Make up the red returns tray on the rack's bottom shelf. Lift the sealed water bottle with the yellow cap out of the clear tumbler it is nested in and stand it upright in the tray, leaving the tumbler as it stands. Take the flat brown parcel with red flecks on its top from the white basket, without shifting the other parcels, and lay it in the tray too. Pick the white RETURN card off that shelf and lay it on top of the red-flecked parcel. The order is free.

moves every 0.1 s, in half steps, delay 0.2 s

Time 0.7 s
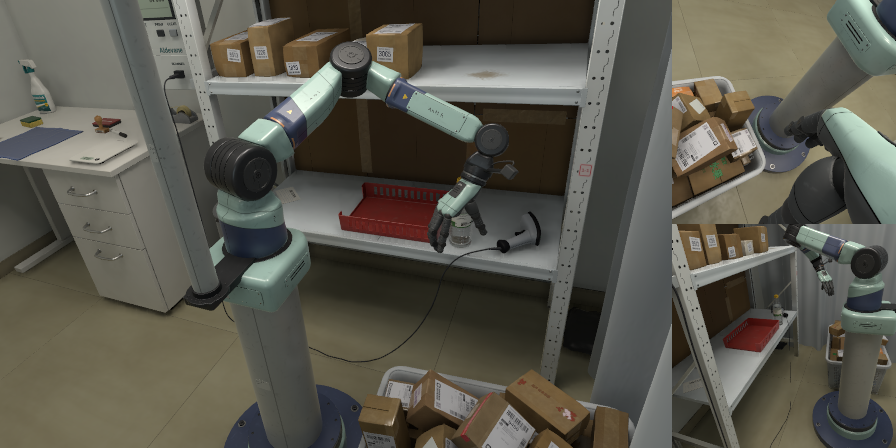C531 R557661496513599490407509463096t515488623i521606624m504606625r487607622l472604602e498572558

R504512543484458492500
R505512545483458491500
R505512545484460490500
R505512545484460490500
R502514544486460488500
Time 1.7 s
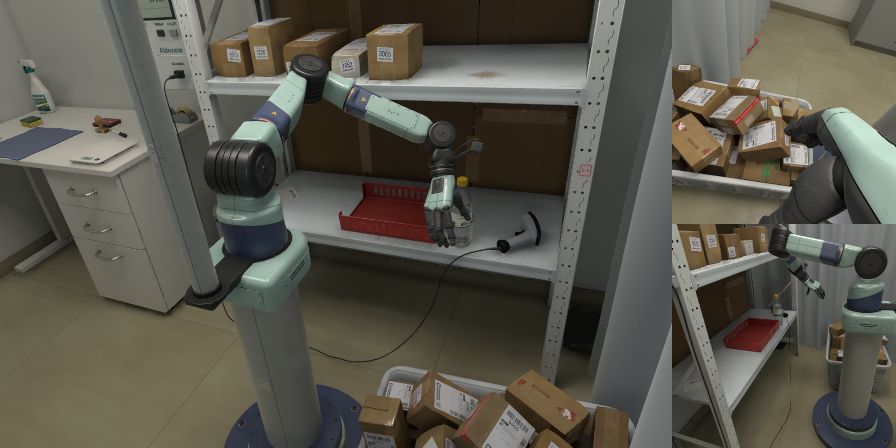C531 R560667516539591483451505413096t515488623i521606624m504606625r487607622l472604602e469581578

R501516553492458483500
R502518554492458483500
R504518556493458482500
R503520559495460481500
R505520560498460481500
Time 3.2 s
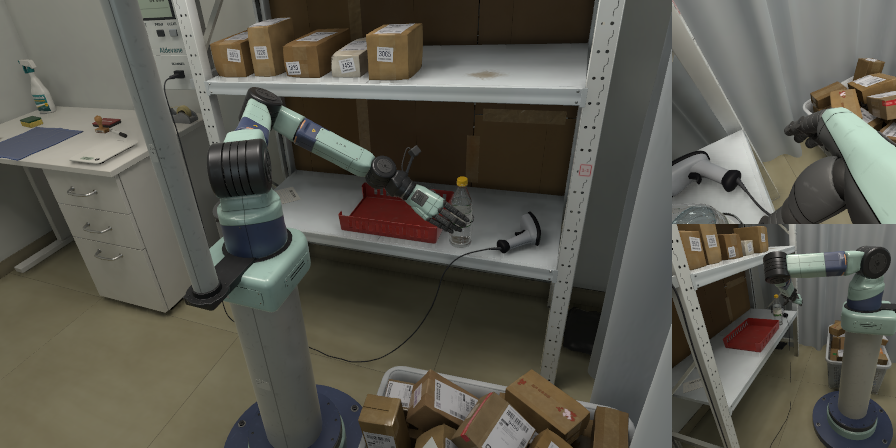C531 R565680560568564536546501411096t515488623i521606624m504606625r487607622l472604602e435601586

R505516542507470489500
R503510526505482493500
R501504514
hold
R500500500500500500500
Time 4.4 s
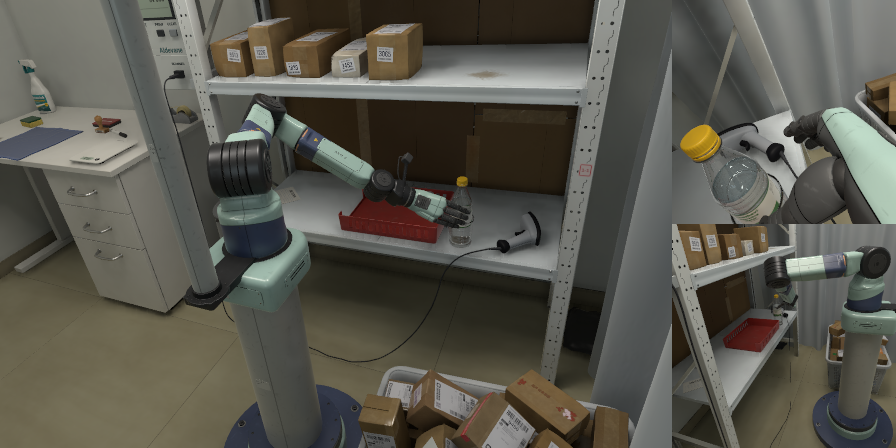C531 R567684572563557552564500423090t515496625i521600626m504602626r488603622l472603603e438607585

R540512537t500510502i500496501m500498500r500495500l500495503
R537510534t500503500i500496500m500496500l500496502
R535508531t500500499m500496500l500498501
R525506521t500497499i500502499m500499500
R514504512t500510501i500496501m500497500
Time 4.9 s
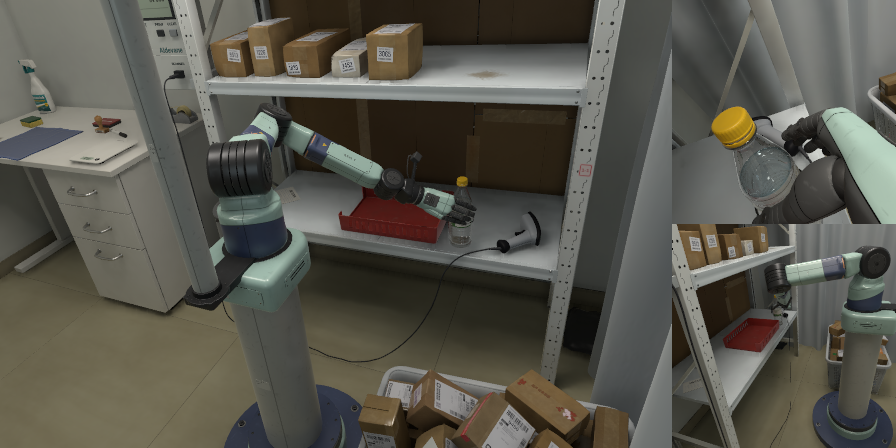C531 R575687580563557553564500424084t515499626i521596626m504599626r488598622l472598606e442613585

Rt500505501i500498500m500498500
Rt500514501i500493501m500496500r500496500l501497501
R499500498t500503499i500493499m500490500r500488500l501491503
Rt500502498i500492499m500488500r500488500
Rt500501499i500494499m500488500r500488500l500487502
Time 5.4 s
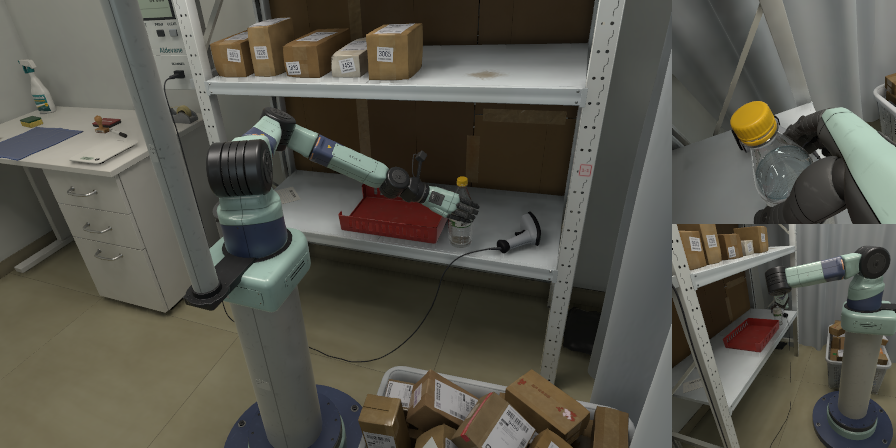C531 R578688582563557553564500424071t515508626i521592627m504595626r488595622l472596607e443614584

Rt500507499i500490500m500488500r500488500l500485501
Rt500510500i500488500r500488500l500488500
Rt500497500i500488500m500502500r500501500l500489500
Rt500505500i500499500m500498499r500499500l500501500
Rt501517499i500497499m500496499r500498499
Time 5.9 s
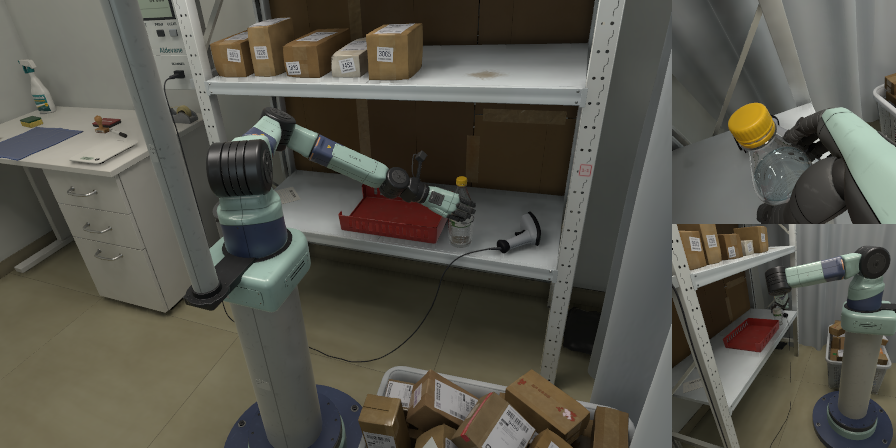C531 R578688582563557553564500424056t515508625i521578626m504581626r487579622l473574609e443614584

Rt502528496i499492498m500492498
Rt501526496i499488498r500496499
R500496500t501526495i499485498m500489498l500498500
R500492500i500484497m500488498r501495500l500497500
R500476500
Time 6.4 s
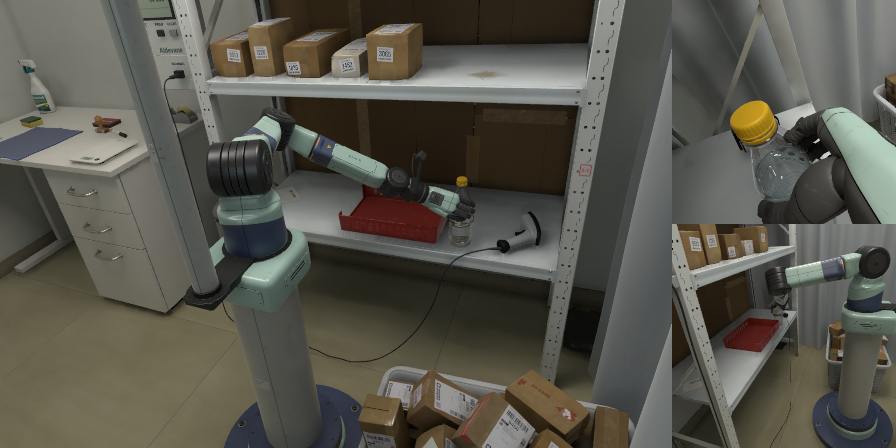C531 R578688582563557553565500424052t516514624i521579625m504581625r487580621l473577609e443614584

R502454499m501490498
R500424500
R500398500t502525495i500487498r500495499
R500392500
R502406499
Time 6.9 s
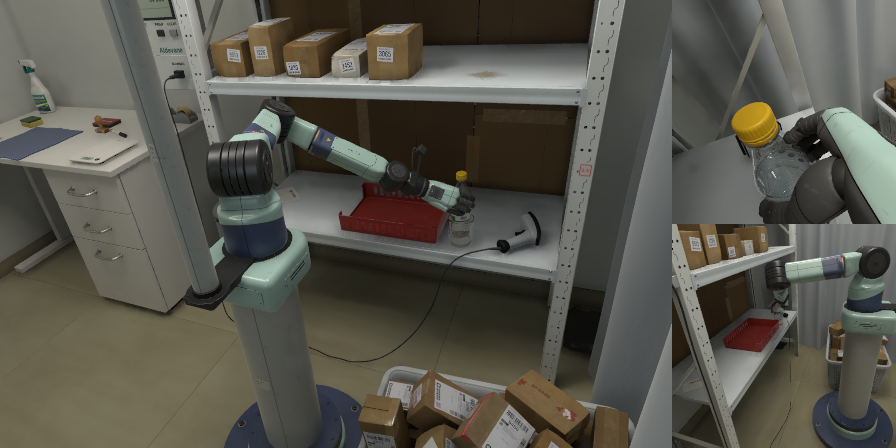C531 R577679582562557553564500424049t515514624i521577625m504579625r488578622l473574609e444602585

R499440498
R500470500
hold
hold
hold
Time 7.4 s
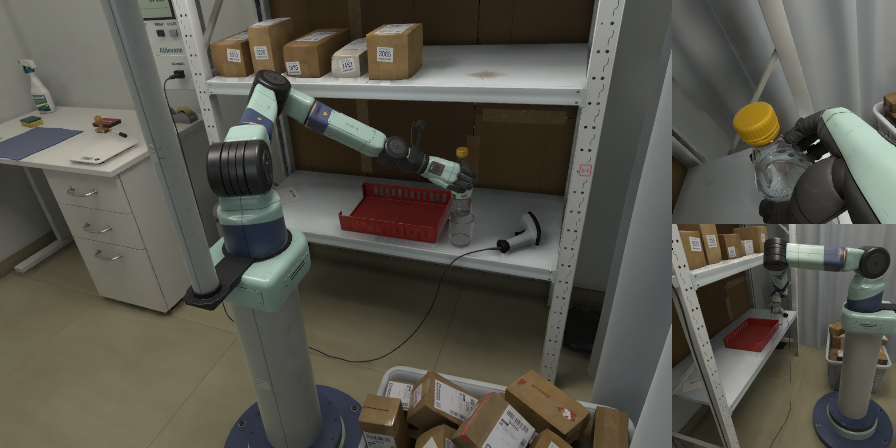C531 R577663582562557553564500424049t515514624i521577625m504579625r487578622l473574609e444589585

R498498504500498500500
R489496522500492500500
R478496543498484501500
R463498573497472500500e486472496
R455502592497464500500e489468496
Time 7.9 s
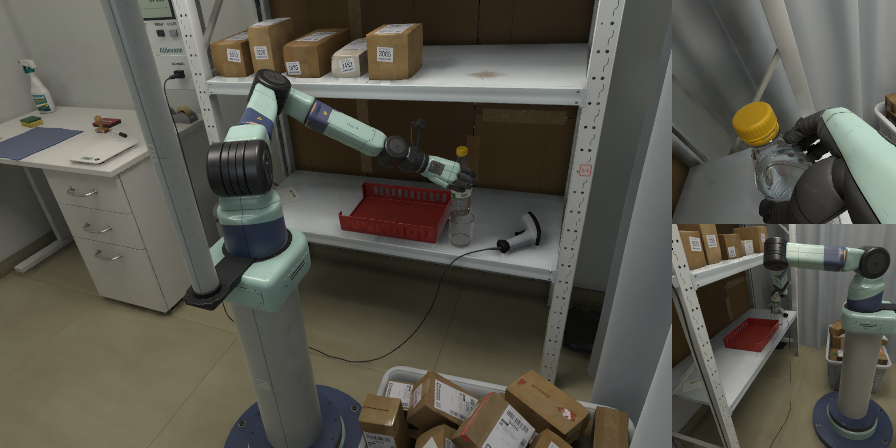C531 R576663586560558556568500427049t515514624i521577625m504579625r487578622l473574609e443587584

R450510604497458500500e496470495
R453520604497456502500e508474494
R456536602497456502500e518490496
R460548598498460501500e526508500
R469568576497468500500e524536504
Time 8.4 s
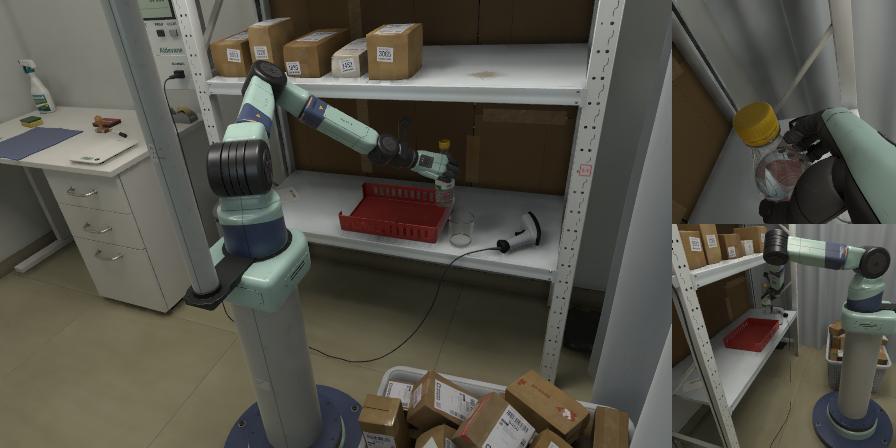C531 R566666606542559569585499448049t515514624i521577625m504579625r487578622l473574609e443582583

R481580551497478500500e519558508
R490586523
R496580508500496500500
R499560498
R500540497
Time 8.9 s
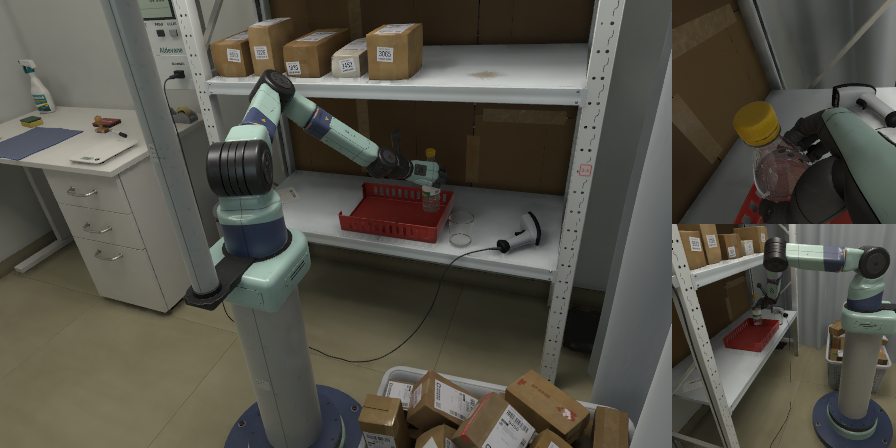C531 R560682620528560574594498466049t515514624i521577625m504579625r487578622l473574609e446595585

R500518500
hold
hold
hold
R500500500t500513498i500493499m500495499r500498500
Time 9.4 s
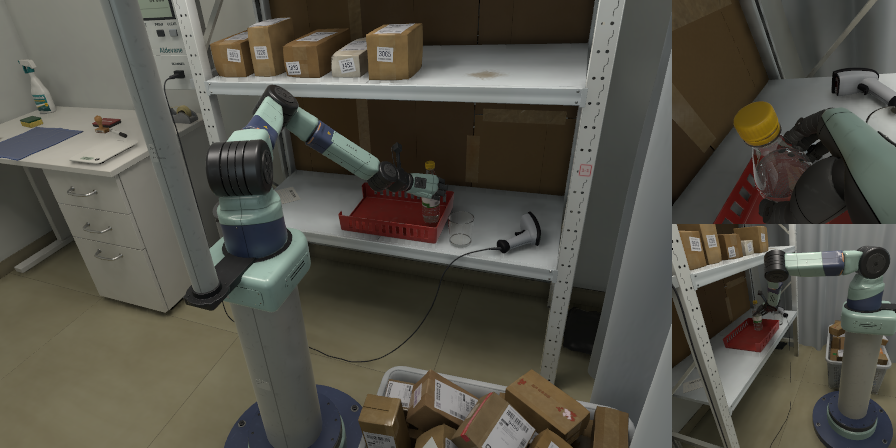C531 R560690620528560575594498466049t515514624i521577625m504579625r487578622l473574609e446600585

Rt499500500i500499500m500499500r500499500
Rt500498500i500502500m500502500r500502500l500502500
Rt500497500i500504500m500504500r500504500l500505500
R499502498t500492500i500511500m500510500r500511500l500513500
Rt500480499i500521499m500522499r500519499l500521496
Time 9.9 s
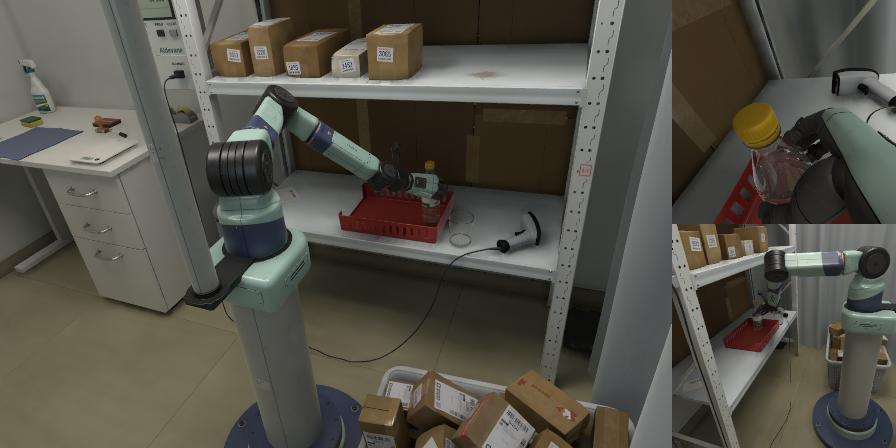C531 R560690620528560575594498466056t515510624i521580625m504582625r487580622l472577609e446600585

Rt500484500i500517500m500517500r500516500
R500500500t500492500i500509500m500508500r500510500
hold
Rm500498500
hold
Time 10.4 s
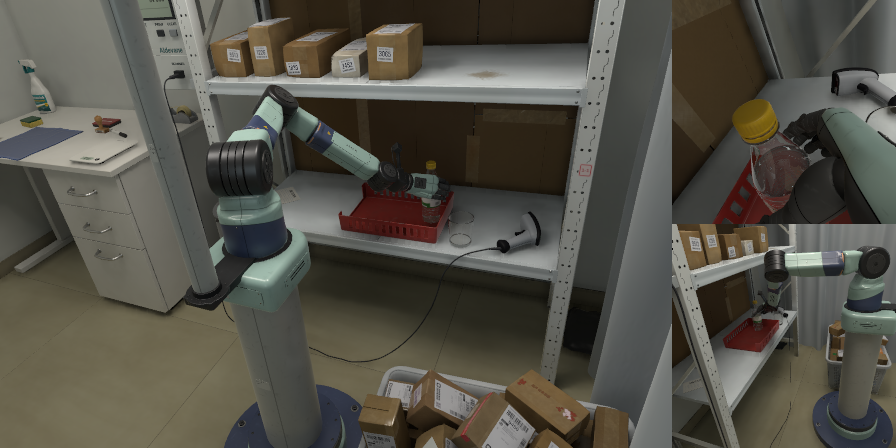C531 R560690620528560575594498466093t515493624i521600625m504601626r487600622l472597606e446600585

hold
R493496478
R484490451e494480499
R478488421497498500500e494470499
R479488407493494498500e499472498
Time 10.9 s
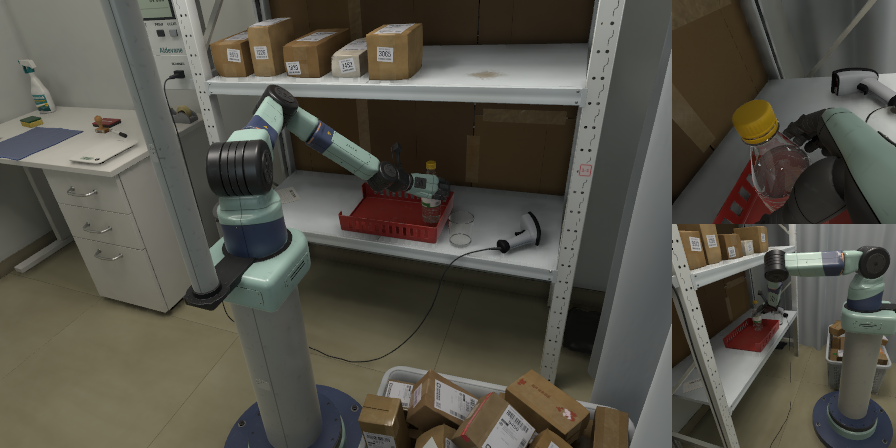C531 R559689618528560575594498466091t515494624i521600625m504599625r487600622l472597605e446598585

R491494392483490495500e512482498
R504500387475488491500e522500498
R519508385468486489500e527520499
R527514389466484486500e529538498
R531516391465484485500e526556497
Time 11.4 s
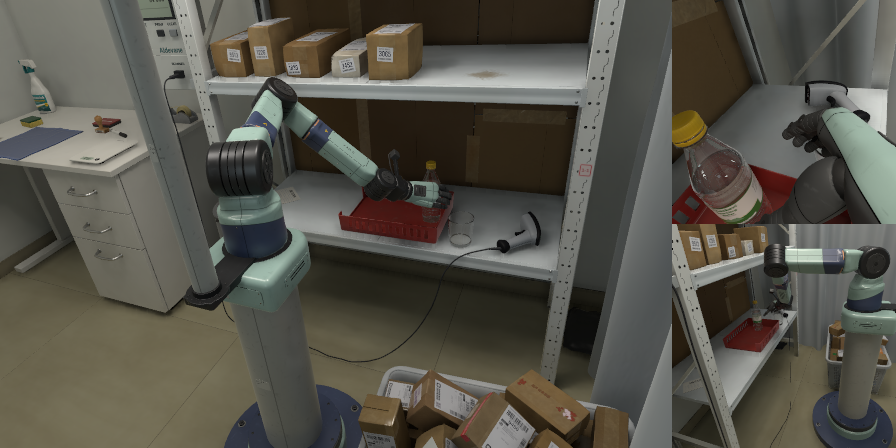C531 R557688595526567569596491472091t515494624i521600625m504599625r487600622l472597605e448596585

R533518390464484483500e525568496
R531518388462486481500e521580494
R533520387464486480500e520590489
R532522385465488479500e522596483
R533524384467488481500e539578479
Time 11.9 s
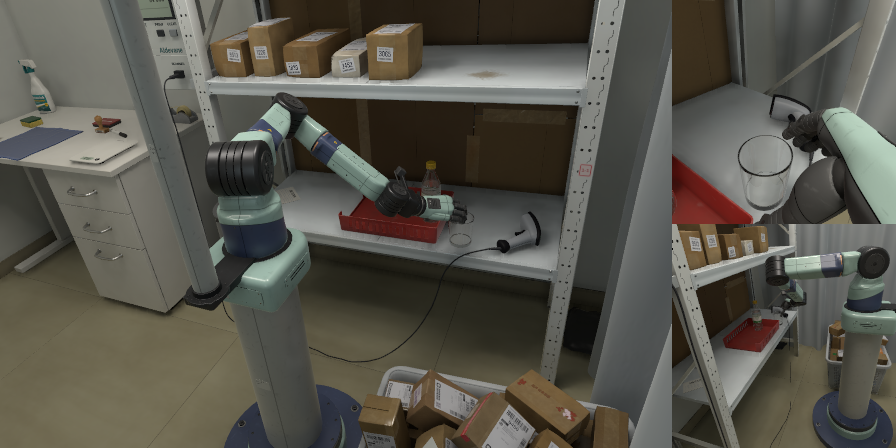C531 R564692569528581551596473489091t515494624i521600625m504599625r487600622l472597605e454611584

R532526383466490483500e560556476
R532528383469490486500e583526472
R530530384468492489500e596508467
R532532385470492491500e601502460
R532534385469492496500e606494454
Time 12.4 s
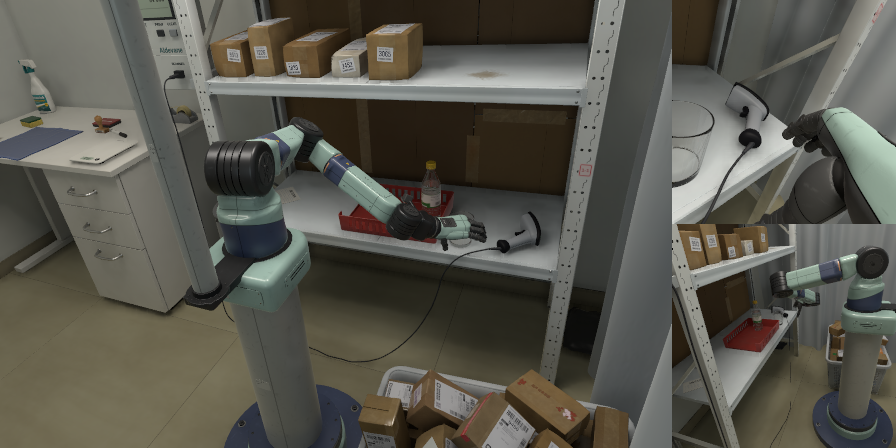C531 R572698541536588531591460507091t515494624i521600625m504599625r487600622l472597605e468623578

R532536385470492498500e606498447
R532538385470492501500e604496441
R530540387467490503500e595498437
R530542387467490506500e590500433
R528542388465490507500e585498430
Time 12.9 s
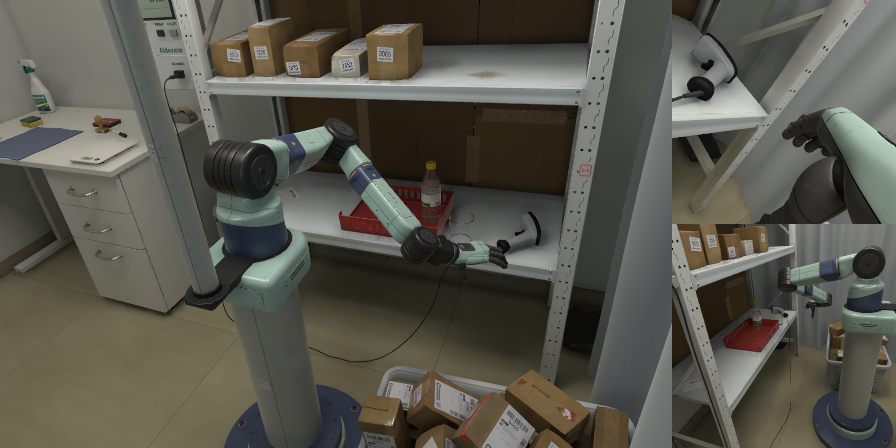C531 R579707514537592511589461523091t515494624i521600625m504599625r487600622l472597605e492623565

R530546390465490510500e581496425
R530546390463488511500e570504427
R530548390462488513500e561510426
R527548392460486511500e554512426
R526548395460486511500e551508423
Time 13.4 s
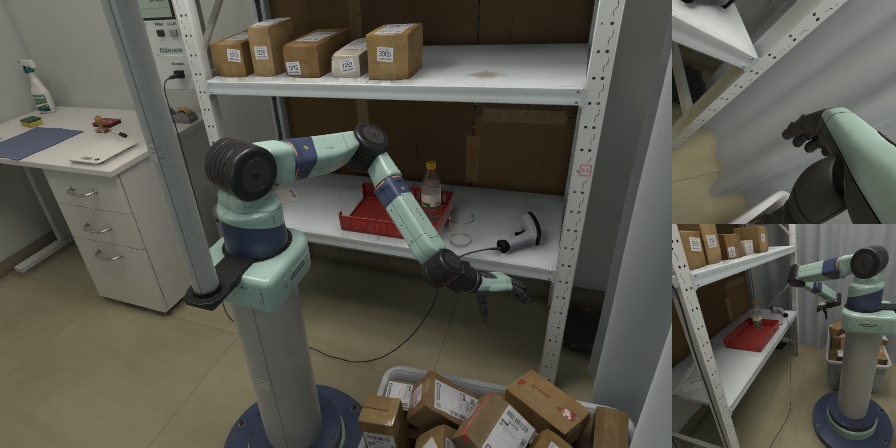C531 R585717488530595488589477540091t515494624i521600625m504599625r487600622l472597605e510624548

R526546400462484510500e547508424
R521538417468486508500e539502433
R515528439475490504500e529498446
R509514467e518496468
R504506486494498499500
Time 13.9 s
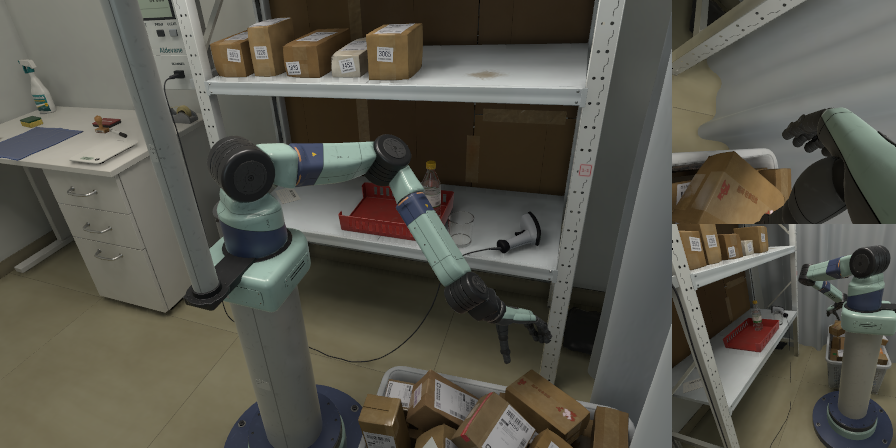C531 R591728464525590464584498554091t515494624i521600625m504599625r487600622l472597605e520625532

hold
hold
hold
Rt500499500i500502500
Rt500492498i500510496m500506498r500502499
Rt498482493i500518490m500516493r500511496l500506497
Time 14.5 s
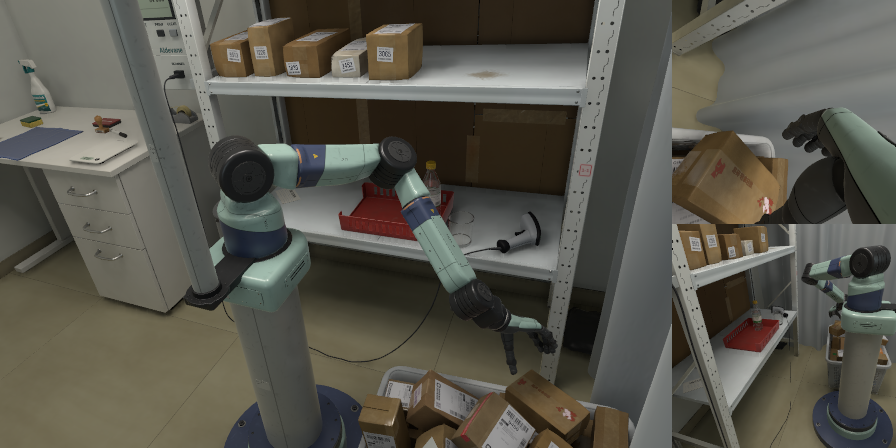C531 R592729461526588461584500555092t515493624i521601625m504599625r487600622l472597605e521625530

Rt498476487i500525484m500523488r500521490l499512493
Rt501479486i500517488m500521488r500523487l498520486
Rt499488489i500512491m500514490l498519484
Rt500495494m500508494r500510492
Rt501498497r500506495
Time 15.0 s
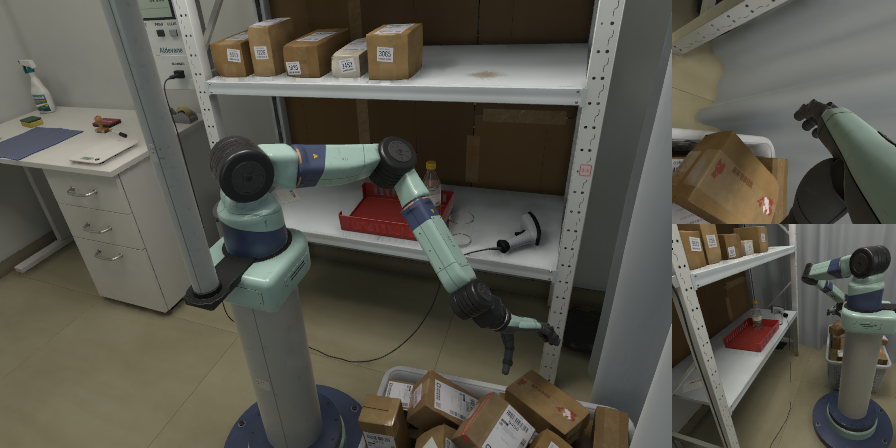C531 R592729461526588461584500555096t514466609i521627609m504626611r487625609l470618592e521625531

Rl499504495
R503510495t501502501i500498501m500499500r500499502l499502498
R508526488t500507505i500495503m500497501e509512475
R514548479t500504504i500495504m500496504r500495504l501497503e519512447
R519566472t500503504i500496504r500494504e527510422
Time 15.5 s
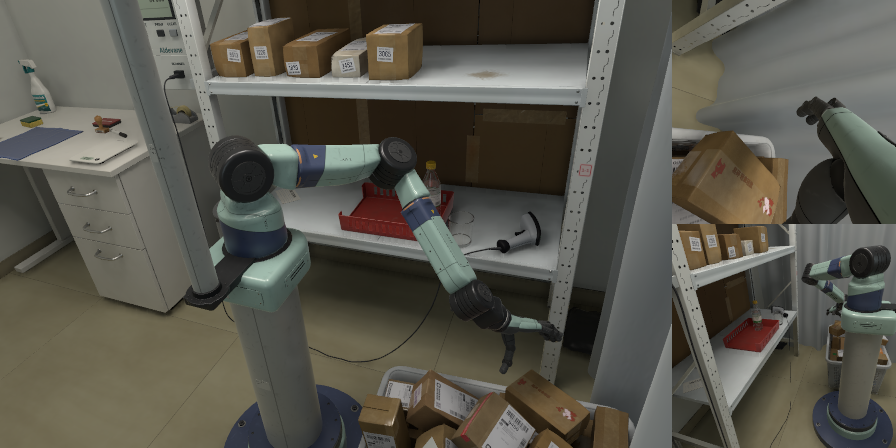C531 R592731461526588461584500555096t515466608i521628608m504629609r487629606l470622587e521626529

R521574468t500501502i500497503m500497504r500495504l502496504e526518413
R521572468t500502502i500496504m500495504r500496504l501497503e522522411
R519562472t500503502i500495504m500495504r500496503e512524422
R517552476m500495503r500497502e508522433
R512544480t500503502e504520441
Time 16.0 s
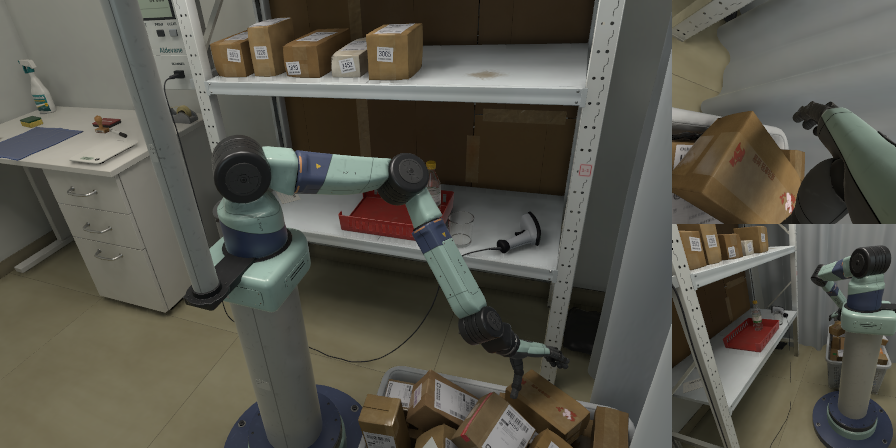C531 R597746454526588460584500555096t515471613i521621615m504622615r487622612l472617592e526630511

R512538483m501500500e503518446
R507530487t500503502i500497502m500499501
R505516493t500501500i500499500m500500501
hold
Ri500501499
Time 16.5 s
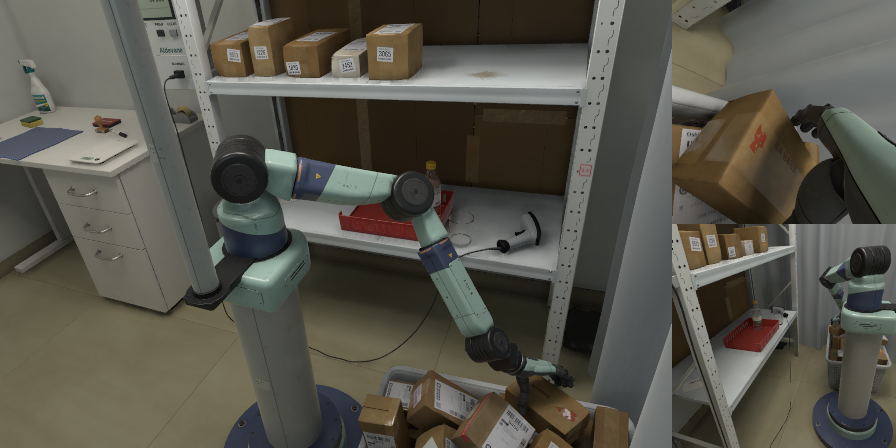C531 R599754450526588461584500555096t515475616i521617617m504619618r487620613l472617593e526634500

Rt500504503i500497503m500494504r500496503l500496504
R500500500i500497503
Ri500495503m500494503r500496503l500496504
Rt500502501i500493504m500494503r500495503l500495504
Rt500502501m500495503r500495503
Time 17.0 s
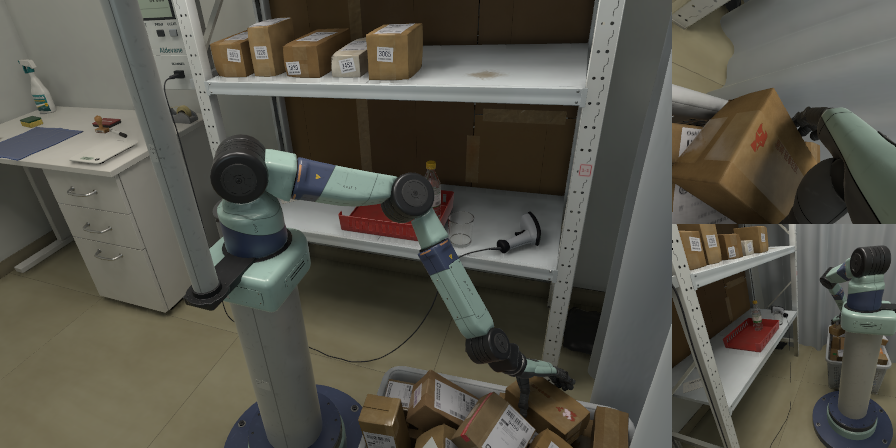C531 R599754450526588461584500555096t515479618i521615619m504614621r487616616l472613596e526634500

Rt500502501i500495503m500495503r500495503l500496503
Rt500502501i500500499m500495502r500496503l500492505
Rt500505503m500495501r500495502
Rt500505503i500502499m500495501r500494502
Rt500505503i500502499m500495500r500495501
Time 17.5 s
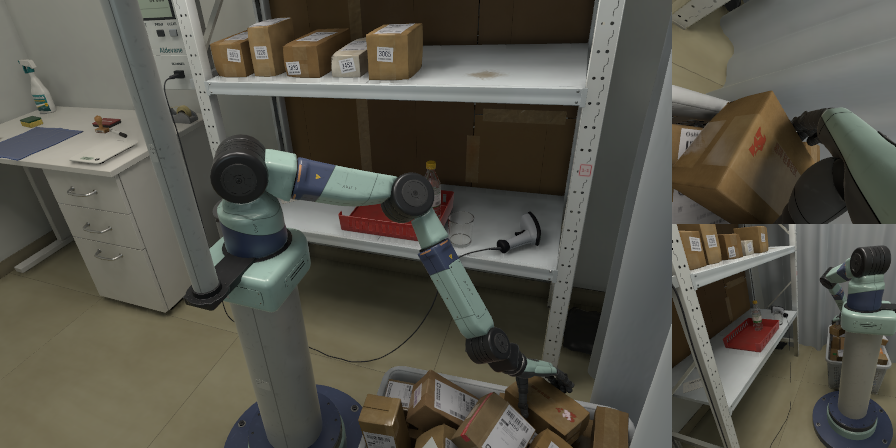C531 R599754450526588461584500555096t515483620i521610621m504605625r487609621l472603603e526634500

Rt500506502m500499500
Rt500515504i500495502m500496501l500501500
Rt500524505i500490503m500492501r500497501
Rt500525504i500489503m500490501r500495501
R500498500t500524504i500487504m500485500l500498501
R500494500t500524504i500488504m500485500r500494501l500498501
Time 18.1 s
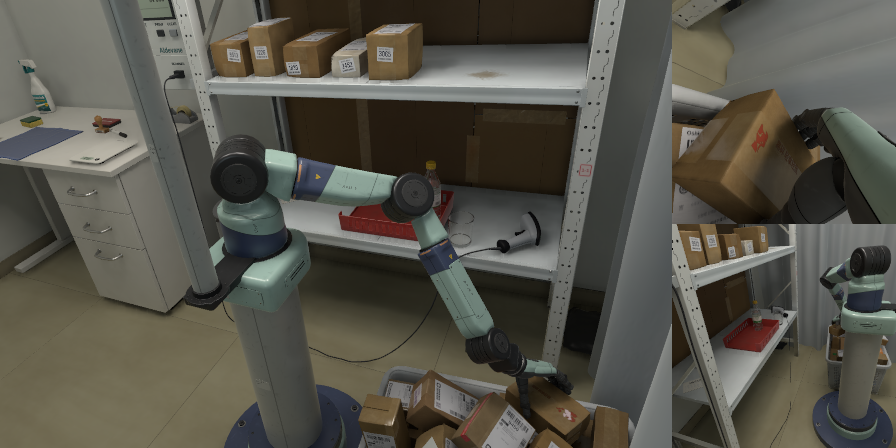C531 R599754450526588461584500555096t515490623i521609622m504605625r487605622l472602604e526634500

R500482500t500523504
R501462502
R503434500
R500406500
R502388499
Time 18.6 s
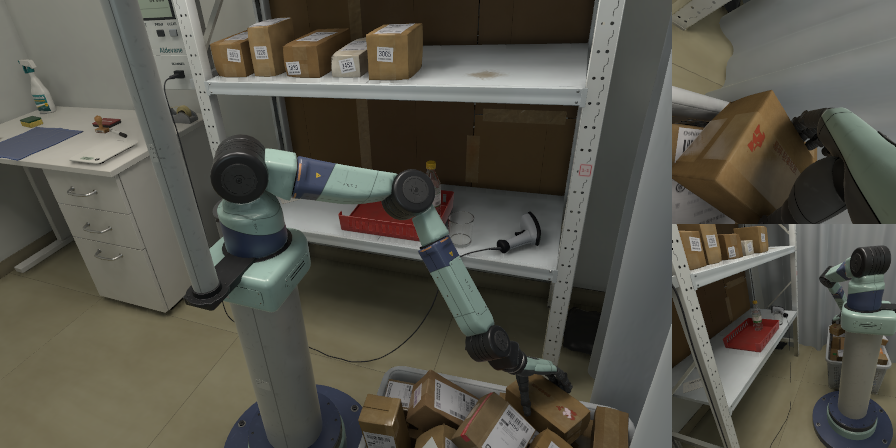C531 R599750450526588461583500555096t516490624i521607622m504603625r487603622l472598606e528628502

R500382500e513404536
R500392500t498525504i499490503r501495501e506414531
R500412500e503430523
R500442500e502452512
R500470500t497524504m501487501e501476504
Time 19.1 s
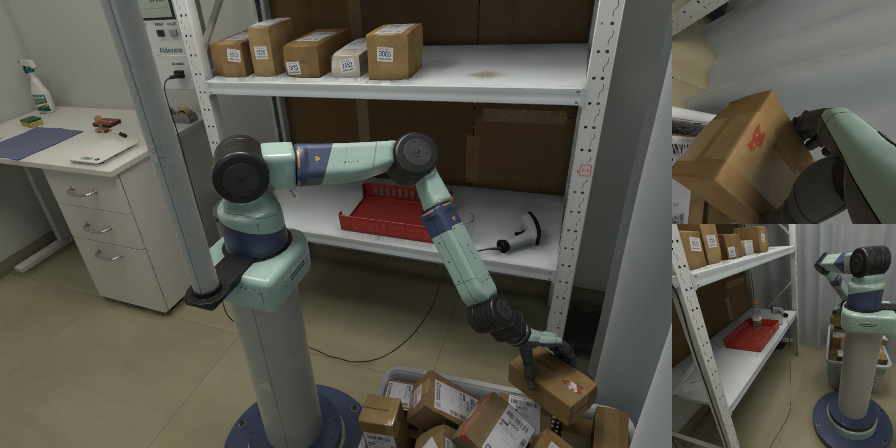C531 R599726450526588461583500555096t516490624i521607622m504603625r487603622l472598606e530608509

Re500492503
hold
hold
R492494522500498500500
R482486548
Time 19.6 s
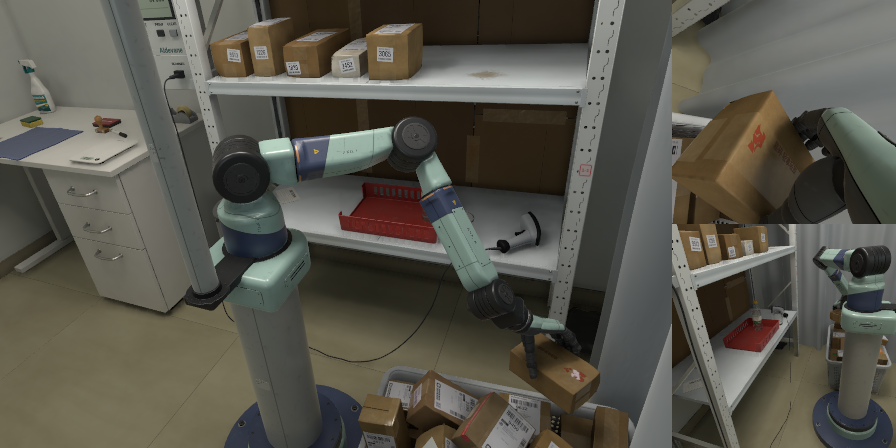C531 R599720450526588461584500555096t515489623i521607623m504603625r487603622l472598606e530605510

R468478582500494500500t497525504i500491503
R459472599500494500500
R452470613500492500500e466458596
R452468617500492500500e458458598
R450468617498492501500e452458594
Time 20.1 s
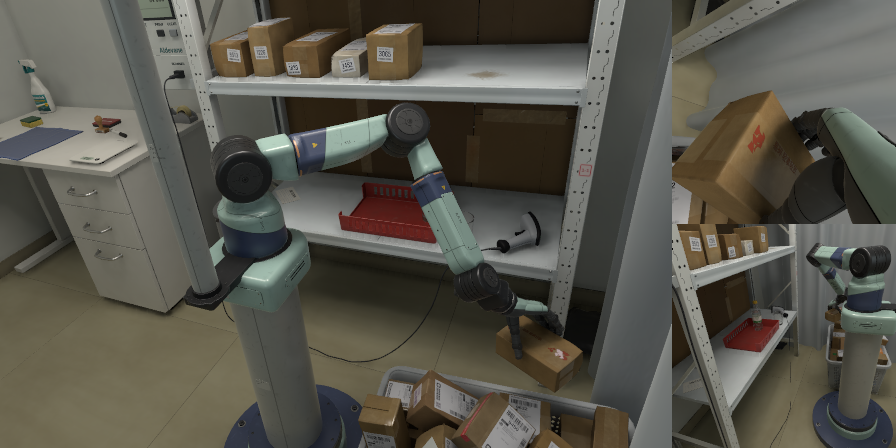C531 R592715468528588462581500558096t515489623i521608623m504603626r487603622l472598606e526598525

R450468617498492501500e449456589
R448468615501492502500e443456586
R447470614501492502500e439458581
R444468613500492500500t497523504r500494501
R443470614500492500500
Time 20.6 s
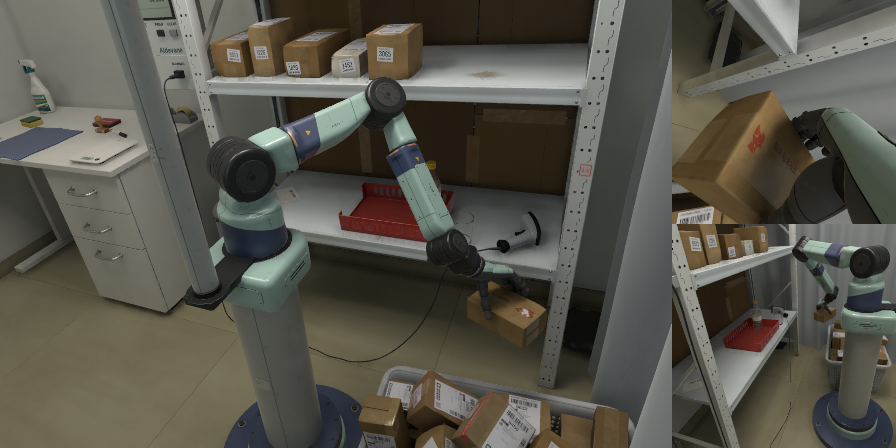C531 R581708494530588464577500564096t515489623i521608623m504603626r487603622l472598606e514589546

R442470613500492500500
R440470611500492500500
R439470610500492500500
R438470611500492500500e411460558
R436472609501492502500e407462553
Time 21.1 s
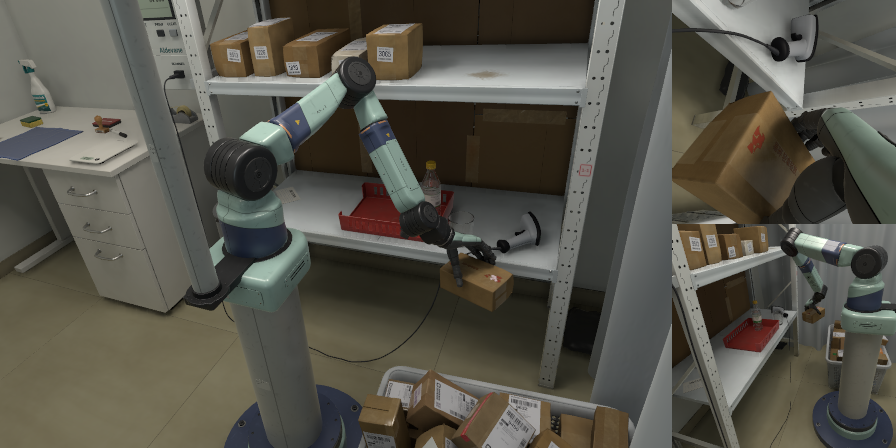C531 R567701520533588466573500568096t514489623i521607623m504603626r487603622l472598606e496579562

R435470611500490500500
R432472608498490501500t499524504i499492502
R432472608498490501500
R431472606500492500500
R431472606500492500500
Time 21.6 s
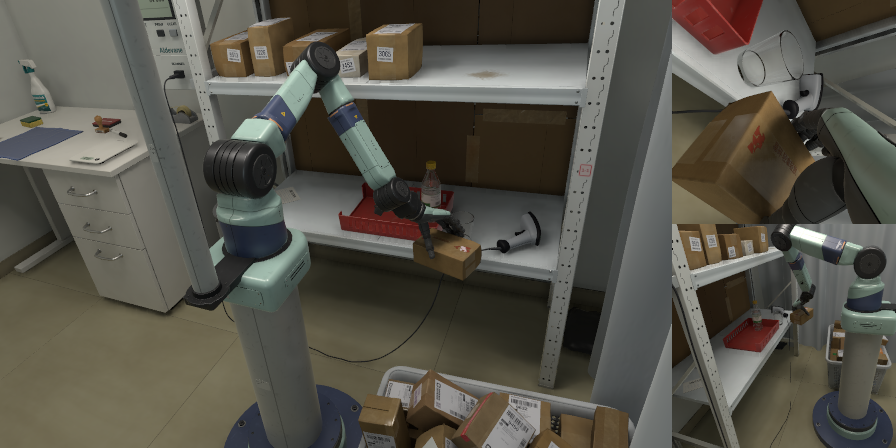C531 R552695546534588468568500573096t515489623i521607623m504603626r487603622l472598606e474570573

R428472606500492500500
R428472606500492500500
R428472606500490500500t498522504m501486501r501493501
R431474606500490500500
R433476609500492500500
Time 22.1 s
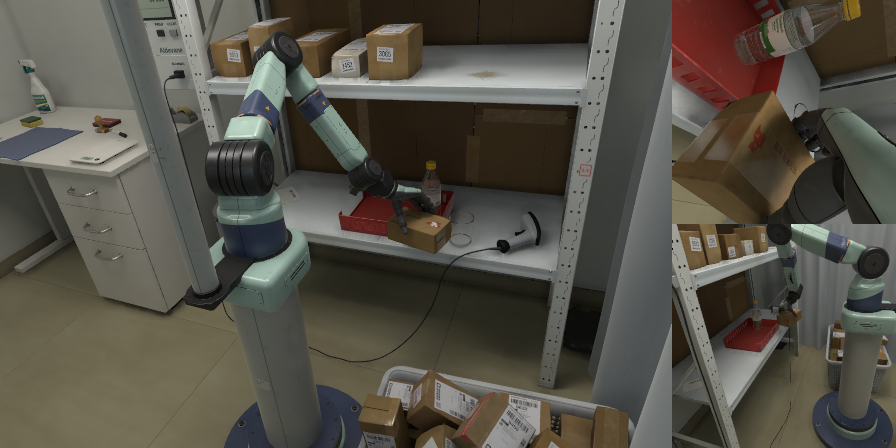C531 R536689570537588470563500578096t515490623i521607623m504603626r487603622l472598606e450563577

R437482614500494500500
R445490618500494500500
R452500620
R462508622
R467516626502498499500
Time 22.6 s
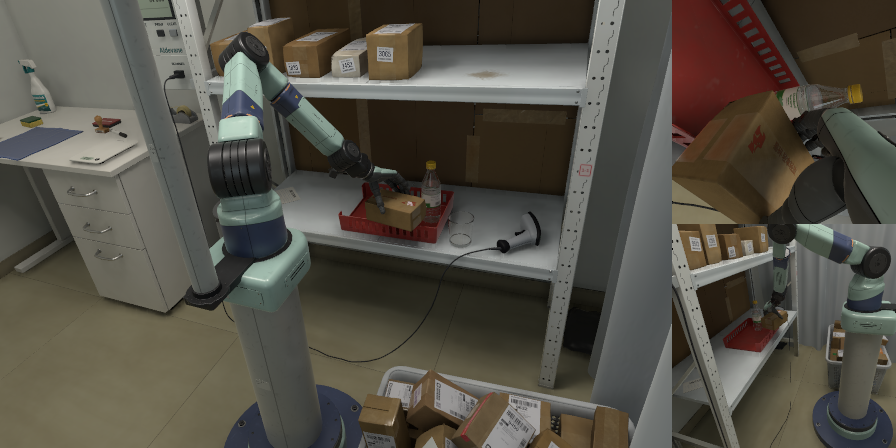C531 R523686596538588472559500581096t515488623i521606623m504603626r487603622l472598606e430564578

R476522624
R478530617
R484548592t497523504i500494502
R489566563
R496580531
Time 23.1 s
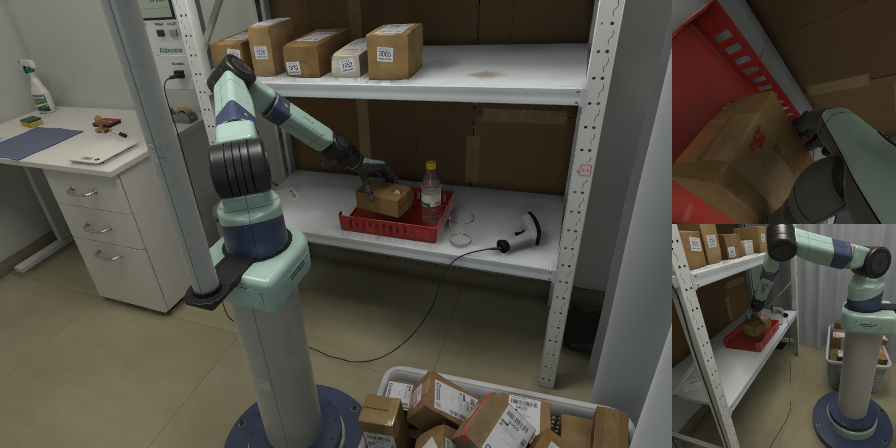C531 R516692623538588473558500581096t515488623i521606623m504603626r487603622l472598606e420580582

R499578511
R500564500
R500544500
R500522500
hold
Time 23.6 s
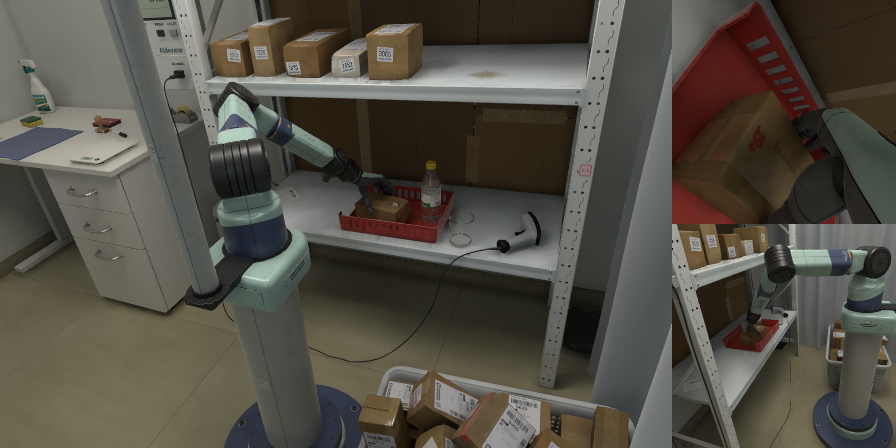C531 R516707627539588473558500581096t513489623i521607623m504603626r487603622l472598606e420596584

Rt502522504r500493502
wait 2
Rt501510503i500497501m500493501r500497501l500501500
Rt500499500i500500501m500501500r500500499l500501500
Rt500498499i500502499m500502500r500502500l500502499
Rt500497498i500503497m500504498r500504499l500503498
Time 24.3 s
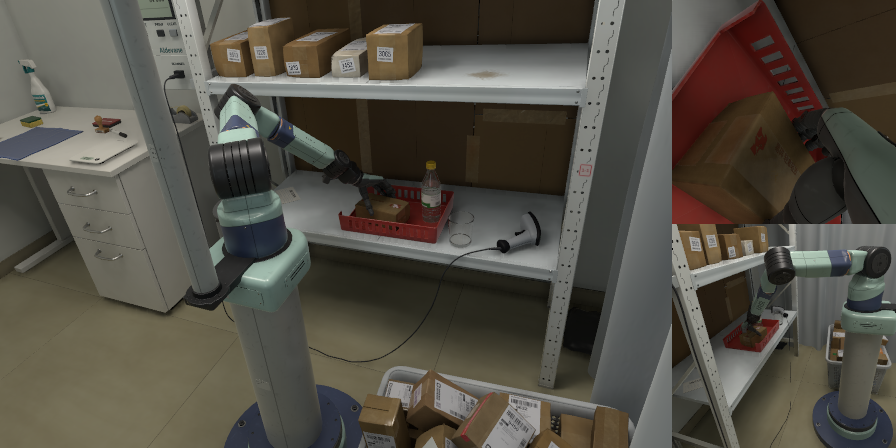C531 R516708627538588472558500581096t511486622i520608623m504603626r487603622l472599605e420596584

Rt502493496i500510493m500513493r501511495l500511493
Rt507492495i501512492m500513493l500515490
Rt507493495i501506497m500509495r500509495
R502502499500500500500t503494495i501499501r500505497
Rt503494496
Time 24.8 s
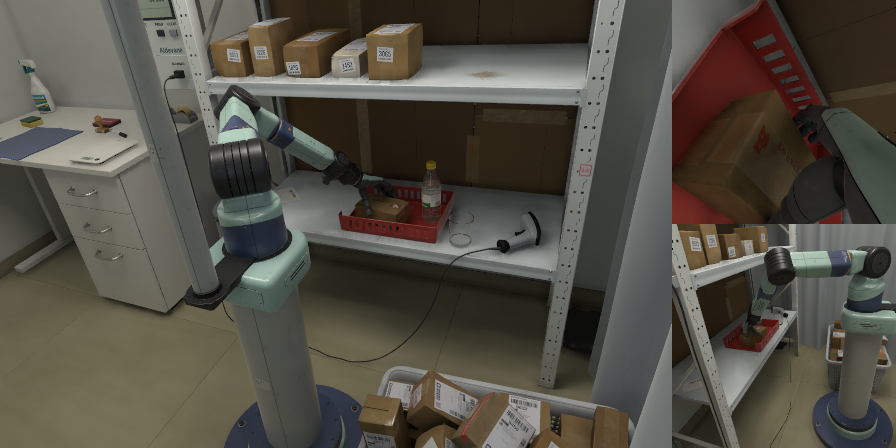C531 R516709627538588473558500581096t514474615i521619615m504617619r488615617l472612597e420597584

Rt498494495
Rt499502502
Rt500505504
Rt502506504
Rt501504502
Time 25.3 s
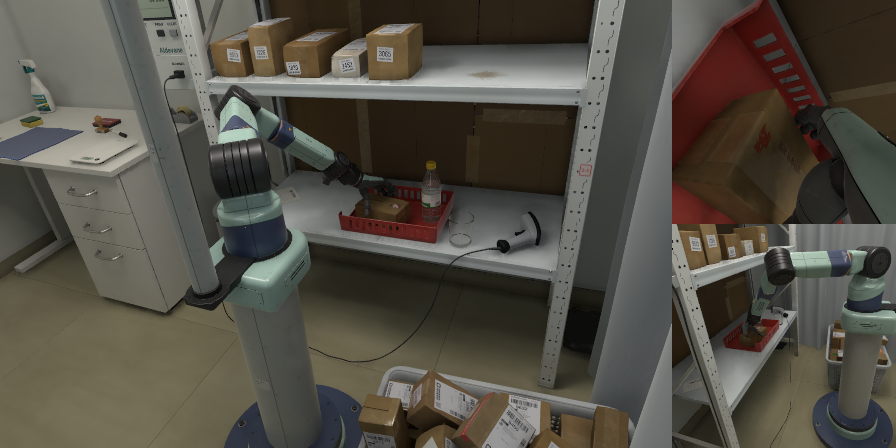C531 R516709627538588473558500581096t516476616i521616617m504618619r488618615l472614595e420597584

hold
Rt499501501
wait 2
R498478501
R495456504503500500500
R482442512508502501500
R465446523514506502500
R441464539522510503500
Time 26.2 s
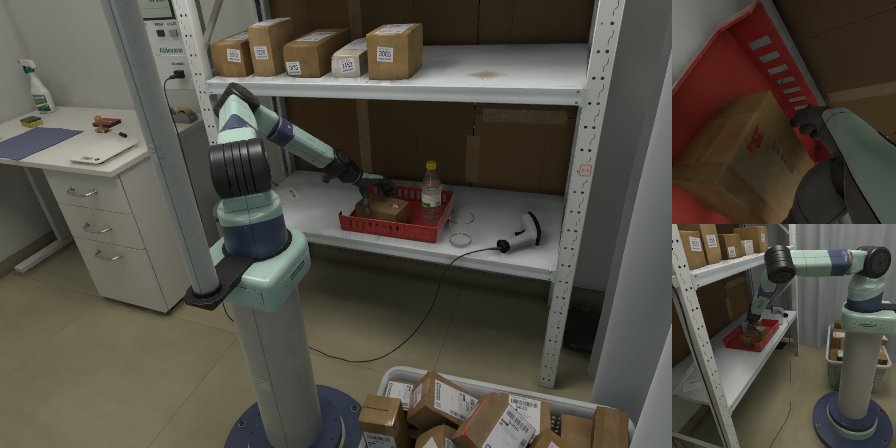C531 R516704627538589473558499581096t515476617i521616617m504618619r488618615l472614595e419591583

R421482552531512504500
R409496562537512501500
R403500564540512502500
R401502566539512504500
R401504566539514507500
